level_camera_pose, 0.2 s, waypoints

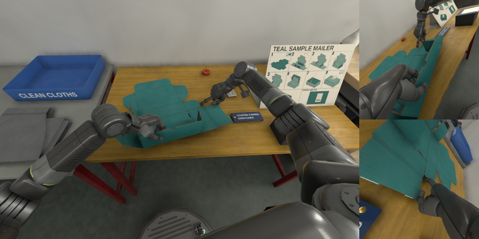R 218 566 572, 19 97 18, -98 19 0, 0, tips 30 77 92, 27 143 97, 5 40 64, -9 37 59, -21 37 55. L -75 494 307, 22 97 -11, -47 1 -88, 0, tips 31 -46 119, 24 -57 121, 1 -34 99, -12 -105 122, -28 -103 103. Base. Head -17 48. Camera 572, 1 78 63, 100 -2 0
R555642393519597518402519500000t500500500i500500500m500500500r500500500l500500500 L481624327522597489453501412000t500500500i500500500m500500500r500500500l500500500 B500500500 E500500

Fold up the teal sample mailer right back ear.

R553639392520597516402520501000t501501496i500501499m500500501 L481630326522597489454500411000t491475485i497514493m498503495 E501500
